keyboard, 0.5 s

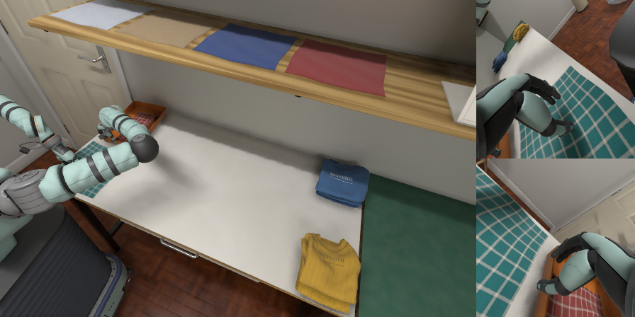R -547 781 809, 0 100 6, -85 -3 53, 43, tips 13 12 104, 17 67 105, 4 67 105. L -623 784 632, 0 100 1, -93 0 38, 42, tips 13 -12 104, 18 -67 106, 3 -67 106. Base. Camera 1641, 4 74 67, 100 -5 0

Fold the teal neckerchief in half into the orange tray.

R> a11 f18 s37 k2 q2 L> a13 f16 s35
